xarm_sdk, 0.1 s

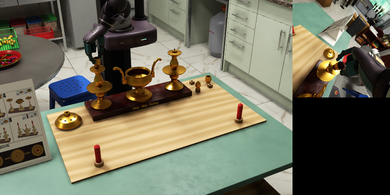R 426 -229 260, 0 0 -100, 7 -100 0, 12, tips -2 28 124, 31 63 126, 7 45 70, -10 42 62, -22 41 56. Base. Camera 1680 -517 809, -80 32 -50, 39 92 -3
arm.set_servo_cartesian([425.9, -229.0, 260.1, -180.0, 0.1, 3.7])
arm.set_gripper_position(103)
arm.move_thumb(-2.4, 27.6, 124.2)
arm.move_index(30.9, 63.4, 125.7)
arm.move_middle(6.9, 45.1, 69.6)
arm.move_ring(-10.0, 42.2, 61.6)
arm.move_little(-21.8, 40.9, 55.5)
base.move(0.0, 0.0, 0.0)

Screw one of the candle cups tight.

arm.set_servo_cartesian([425.9, -229.1, 260.1, -180.0, 0.1, 3.7])
arm.set_gripper_position(0)
arm.move_thumb(5.2, 41.2, 123.6)
arm.move_index(25.9, 50.4, 123.6)
arm.move_middle(6.9, 45.0, 69.2)
arm.move_ring(-10.0, 42.1, 61.2)
arm.move_little(-21.3, 41.0, 55.1)
